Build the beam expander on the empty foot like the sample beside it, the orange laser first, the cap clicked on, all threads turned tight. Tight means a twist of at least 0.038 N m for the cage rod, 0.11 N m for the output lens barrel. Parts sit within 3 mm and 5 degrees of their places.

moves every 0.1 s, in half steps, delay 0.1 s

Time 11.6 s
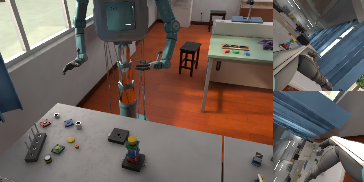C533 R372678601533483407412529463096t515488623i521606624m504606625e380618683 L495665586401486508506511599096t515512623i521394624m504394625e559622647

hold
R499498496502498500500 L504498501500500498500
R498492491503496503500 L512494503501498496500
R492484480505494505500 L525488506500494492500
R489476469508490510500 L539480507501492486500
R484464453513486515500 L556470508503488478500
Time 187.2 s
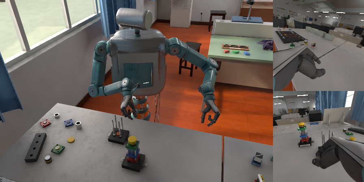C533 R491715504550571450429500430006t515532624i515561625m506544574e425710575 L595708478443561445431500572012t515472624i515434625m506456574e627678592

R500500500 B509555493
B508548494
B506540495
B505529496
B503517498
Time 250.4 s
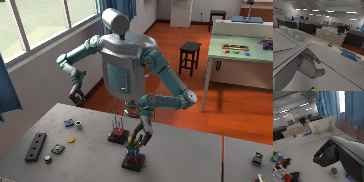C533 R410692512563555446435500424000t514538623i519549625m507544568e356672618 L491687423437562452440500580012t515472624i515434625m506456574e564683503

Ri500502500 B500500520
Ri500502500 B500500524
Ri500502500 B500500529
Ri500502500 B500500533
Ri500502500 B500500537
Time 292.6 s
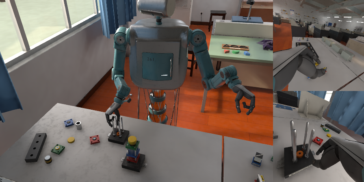C533 R456728502514593465407500463011t515529624i515565625m506543574e456693599 L621667452468562428409500541012t515472624i515434625m506456574e613686553

hold
hold
hold
hold
R501504494500498500500
R505508487
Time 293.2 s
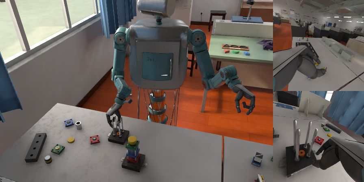C533 R457728502514593465407500463011t515529624i515565625m506543574e456693599 L621667452468562428409500541012t515472624i515434625m506456574e613686553

R508512483e498500481
R508512481e493500478
R506508481e491498477
R508504483e490498479
R505502485
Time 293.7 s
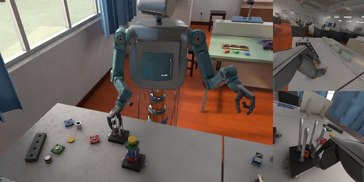C533 R458731497514593465407500462011t515529624i515565625m506543574e455692593 L621667452468562428409500541012t515472624i515434625m506456574e613686553

R505502489
R502500492
hold
R500500500
Rt500503500i500498500
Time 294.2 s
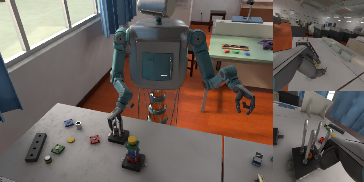C533 R459731495514593465407500462010t516529624i515565625m506543574e455693591 L621667452468562428409500541012t515472624i515434625m506456574e613686553

Rt499505500i500495500
hold
Rt500504500i501495500
Rt500504500i500495500
Rt500504500i500498500
Rt501510497i502489496m500500499
Rt502522491i504477490m500500497
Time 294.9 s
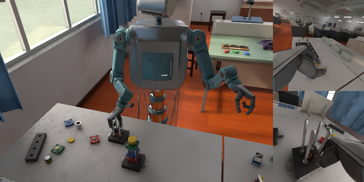C533 R459731495514593465407500462002t515534625i516559626m506544574e455693592 L621667452468562428409500541012t515472624i515434625m506456574e613686553

Rt504531484i506469483
R500500500500496500500t504530485m500500497
R498498500500492500500t504530485i500470483m500500497
R496498501500486500500t506530486i503470484m500500497
R495500503500478500500m500500497
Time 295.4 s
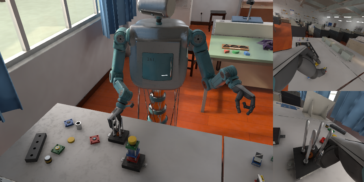C533 R460731494516593466410500457000t513536623i518557625m506544570e453692592 L621667452468562428409500541012t515472624i515434625m506456574e613686553

R495500503500470500500m500500497
R495500503500466500500
R495500503502464500500t506531485m500500497
R496500501502464500500
R496500501500464500500m500500497e442474501
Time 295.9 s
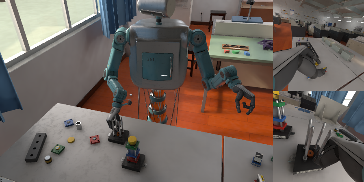C533 R459731494525593473426500433000t517535624i517557625m507544566e442689594 L621667452468562428409500541012t515472624i515434625m506456574e613686553

R496498501500464500500
R498500500500464500500
R498500500500464500500i506471485m500501499
R498498500500468500500
R498498500500472498500
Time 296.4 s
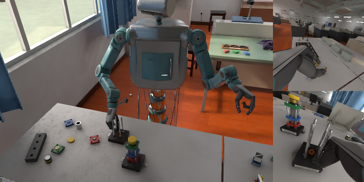C533 R459731494532593481450499413000t519535624i516556625m507544563e429682593 L621667452468562428409500541012t515472624i515434625m506456574e613686553

R498498500500480498500
R500498502500488500500t499532484i506472485
R500498502500494500500
hold
hold
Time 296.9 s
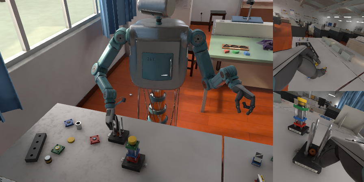C533 R459731494534593484460499409000t520535624i516556625m507545563e425679592 L621667452468562428409500541012t515472624i515434625m506456574e613686553

Rt497529487i505474487
Rt496524490i504478490
Rt495521492i503481492
Rt495519493i503483493
Rt495517494i503485494
Rt495516494i502486495
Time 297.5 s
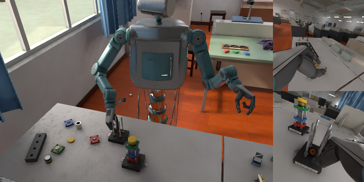C533 R459731494534593484460499409001t518535624i516557625m507545563e425679592 L621667452468562428409500541012t515472624i515434625m506456574e613686553

Rt495515494i502487495
Rt495514495
Rt497511497i502490497
Rt499504499i501497499
Rt500499500i499500500
Rt500499500i499501500
Rt500498500i500501500
Rt500498500i500502500
Rt499496499i499505499m500500502
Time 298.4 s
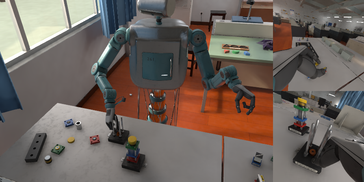C533 R459731494534593485460500409005t518532625i516559626m507545563e425679592 L621667452468562428409500541012t515472624i515434625m506456574e613686553

Rt498496499i499506499m500499505
Rt498497500i499504500m500499504
Rt498499500m500499507
hold
Rm500500505
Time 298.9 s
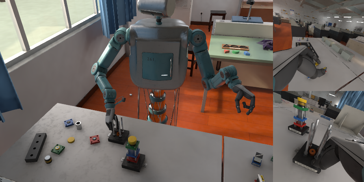C533 R459731494534593485460500409011t516529624i515565625m507543569e425679592 L621667452468562428409500541012t515472624i515434625m506456574e613686553

R500498500m499500504
R500490500t500504499i501496499m499500502
R498476500t499502500i500498500m500500502
R498456500t500502500i501498500m500501500
R498440500t500504499i500495499m500500499
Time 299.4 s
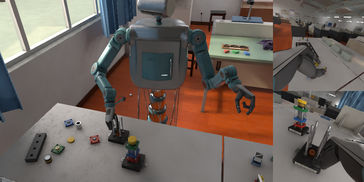C533 R459728494534593485460500409007t515531624i515563625m506543574e423678592 L621667452468562428409500541012t515472624i515434625m506456574e613686553

R500434500t500500501i500499500m500501500
R502432500t500501500i500498500
R502434500t500504499i500496499m500500499
R502438500t500499500i500501500m500500501e479480483
R500452498
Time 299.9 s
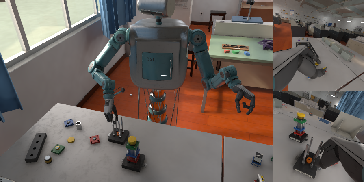C533 R459710495534593484460500409003t515534623i516559625m506544573e418673589 L621667452468562428409500541012t515472624i515434625m506456574e613686553

R500468498502500500500t500497501m500500501
R502484498502502502500t500499501
R502494500503504507500
R504498499507506514500
R504500499512508521500
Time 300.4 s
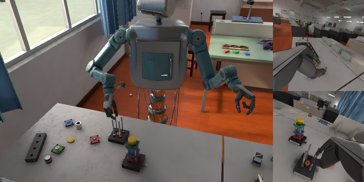C533 R459704494531594486458500409006t515531625i516562625m506544574e419673585 L621667452468562428409500541012t515472624i515434625m506456574e613686553

R505500497515512526500
R507498497516514528500
R507498497514512528500
R505498497513510523500
R502500498511508517500
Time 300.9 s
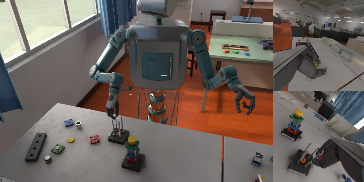C533 R459704494507600496448500414006t515532625i516562625m506544574e426676573 L621667452468562428409500541012t515472624i515434625m506456574e613686553

R500500498506504510500
R500500500503502505500
hold
hold
hold
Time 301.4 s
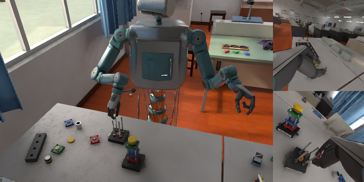C533 R459704494500600500446500416006t515532625i516562625m506544574e428676570 L621667452468562428409500541012t515472624i515434625m506456574e613686553

hold
Re489488493
R500500498e472472486
R500500498e464458480
Re462454477
Re464454478
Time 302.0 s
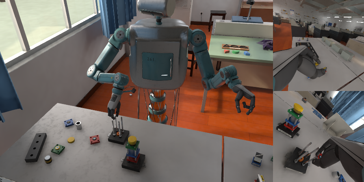C533 R460704494500600500446500416006t515532625i516562625m506544574e422669566 L621667452468562428409500541012t515472624i515434625m506456574e613686553

Re472458479
hold
hold
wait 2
R498500502
Rt500504500i500499501
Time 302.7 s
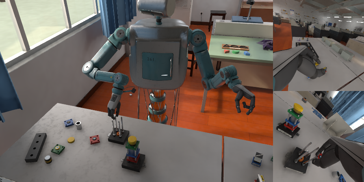C533 R460704494500600500446500416006t515532625i516562625m506544574e418663564 L621667452468562428409500541012t515472624i515434625m506456574e613686553

Rt500506500i500497501
Rt500506499i500496500
Rt500506500i501494500
Rt500501500i501494500
Ri501495500
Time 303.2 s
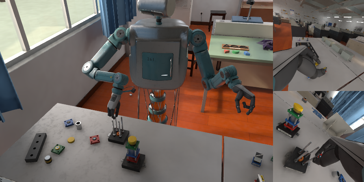C533 R459704494500600500446500416000t515536625i516558626m506544574e418663564 L621667452468562428409500541012t515472624i515434625m506456574e613686553

Rt500504498i500497498
Rt501509497i501493497m500500498
Rt501514496i501490496m500500497
Rt501513496m500500497
Rm500500497
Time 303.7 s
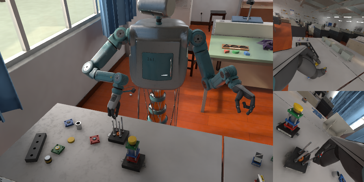C533 R459704494500600500446500416000t515538624i516556626m506544572e418663564 L621667452468562428409500541012t515472624i515434625m506456574e613686553

Ri502489496m500500497
R498500500500492500500m500500497
R498500500500454500500m500500497
R500500500500410500500e440446540
R500500500500388500500m500500497
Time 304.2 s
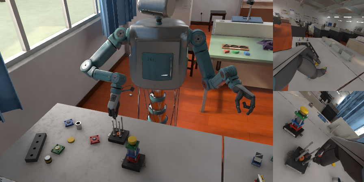C533 R459704494500600501475500403000t516538625i516556626m506544568e411658568 L621667452468562428409500541012t515472624i515434625m506456574e613686553

R500500500500384500500
R502500500500394498500e464438513
R500500500500408498500t498511496m500500497
R498500498498416498500
R498500498498416498500
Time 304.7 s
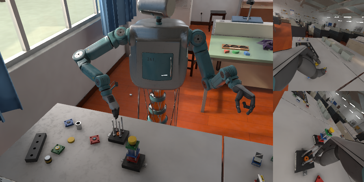C533 R460704494499600500561501421000t518539624i516556626m507544564e403645571 L621667452468562428409500541012t515472624i515434625m506456574e613686553

R498498498500416500500t496510497m500501499
R498500498500410500500
R500500498500396500500
R500498498500386500500
R501498496500382500500t493508497i502489496
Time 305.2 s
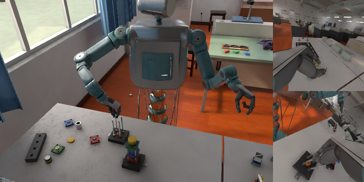C533 R460704495499600500599501486000t520541624i516555625m507545563e408646562 L621667453468562428409500541012t515472624i515434625m506456574e613686553

R501498494500382500500e572492405
R501498494500382500500
R503498495500382500500e578478415
R505498495500380500500t496508497
R507496495500380502500e567468439
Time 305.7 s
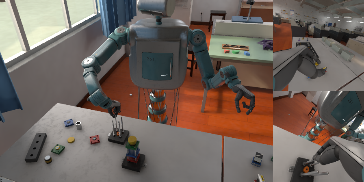C533 R459704495501600500551500586000t520544623i517553625m507545563e429643537 L621667452468562428409500541012t515472624i515434625m506456574e613686553

R507496495500382502500e556458449
R507496495500402500500t496504498i501493497e538462466
R507496497502446500500t495498500i500498499m500498503
Rt494490501i499505500m500499508
Rt493487502i498508501m500499509
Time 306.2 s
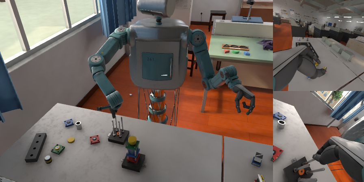C533 R459704495500600500488500599000t522545622i517554625m507544564e436637530 L621667452468562428409500541012t515472624i515434625m506456574e613686553

Rt492485502i498509501m500500507
Rt492488502i499505501m500500505
R502500500t497494500
Rt500499500
R500500500500522500500t501502500e494490501
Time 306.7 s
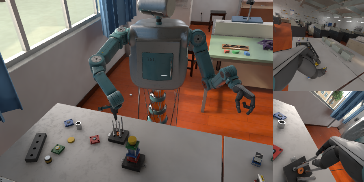C533 R460704494500600500488500599009t514529624i515562626m507543574e437637530 L621667452468562428409500541012t515472624i515434625m506456574e613686553

R500500500500566500500
R498500498498602500500t501502500
R498502500500614500500e442506540
R500500500500616500500
R500498500500616500500
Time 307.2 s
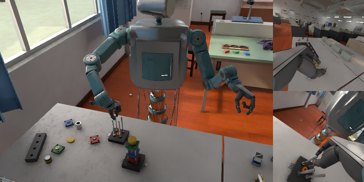C533 R460704494499600500566501575006t515532624i515562626m507543574e426637537 L621667452468562428409500541012t515472624i515434625m506456574e613686553

R500500500500618498500
R498500500498618498500
R498500500498614498500
R500498500498610500500
R502498500498604500500e454478568
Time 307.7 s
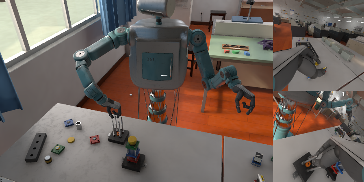C533 R459704494499600501598501480006t515532624i515562626m507543574e407638558 L621667452468562428409500541012t515472624i515434625m506456574e613686553

R502498500498592498500
R502500502498580498500
R502502502500576498500e487506532
R504500501500578498500e495534532
R502500500500580500500e506558530
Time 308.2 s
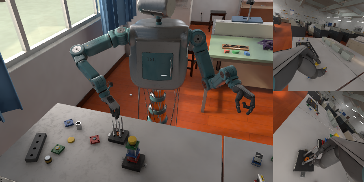C533 R460704495500600501558501418006t515532624i515562626m507543574e402637568 L621667452468562428409500541012t515472624i515434625m506456574e613686553

R498498500498584500500e516566522
R497498497498596500500
R497500497500608500500
R498500498500616502500
R500500500500608502500t500504500i500495500
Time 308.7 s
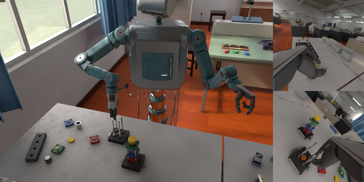C533 R459704494501600501472501404006t515532624i515562626m507543574e410654566 L621667452468562428409500541012t515472624i515434625m506456574e613686553

R502498500500566502500t500505500i501494500
R500500500500524502500t500505500i501493500
Rt500505500i501493500
R500502500t500501500
Rt501505498i501494498m500500499
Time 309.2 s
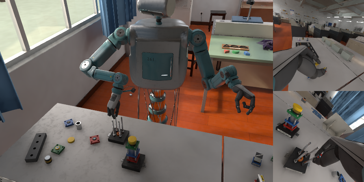C533 R459704494500600500445500416000t515536625i516556627m507543574e415659562 L621667452468562428409500541012t515472624i515434625m506456574e613686553

Rt501509497i502491496m500500497
Rt501512496i502489495
Rm500500497
Rt501512496i501488496m500500497
R500500500500490500500m500500497
R500500500500448500500i502488496m500500497
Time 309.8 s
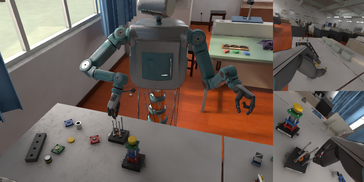C533 R459704494500600500446500416000t515537624i516555626m507544570e415659562 L621667452468562428409500541012t515472624i515434625m506456574e613686553

R500500500502406500500e443446545
R500500500500388500500m500500497
R502502500500390498500
R502502500500400498500e467432509
R502500500500412498500t497510496i502487495m500500497e479426485
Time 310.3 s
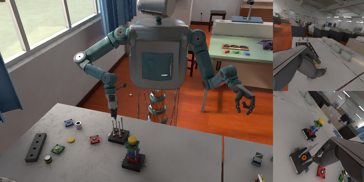C533 R460704494499600501527501404000t517538624i516555626m507544566e403644570 L621667452468562428409500541012t515472624i515434625m506456574e613686553

R498500500500418500500e490432471
R496500499500424500500
R495500497500426500500t498510497m500501498e508482471
R497500497500426500500
R498500498500416500500
